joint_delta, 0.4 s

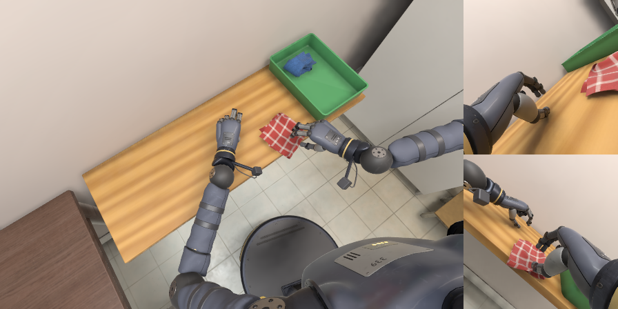R joints 64 53 -101 135 -15 -53 87, 449 -58 63, 44 29 -85, 71 46 53, 32, tips 15 23 125, 23 70 126, 6 70 125, -10 40 66, -22 40 59. L joints 12 32 -33 106 -2 -17 36, 588 108 30, 65 -33 -68, -61 30 -73, 30, tips 15 -24 124, 23 -69 125, 7 -70 125, -10 -40 66, -21 -39 60. Torso joints 637. Base. Camera 228 238 751, 33 -10 -94, -32 -95 -1

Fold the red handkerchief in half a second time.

R681489451463821587342489t500509498i500495499m500496499r500500499l501500499 L500500500500500500500501t500500500m500500500r500500500l500499500 B500500500
